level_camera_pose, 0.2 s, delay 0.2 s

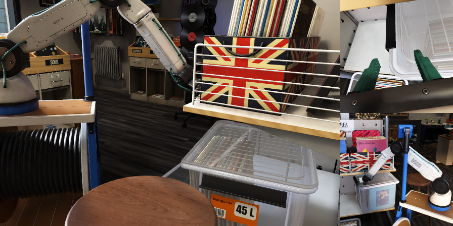R 231 323 1152, 75 64 -15, -27 8 -96, 63. Camera 726, 1 28 96, 100 -2 0
R558581538575564485473508404063

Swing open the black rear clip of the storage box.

R563579545578561484473510404063
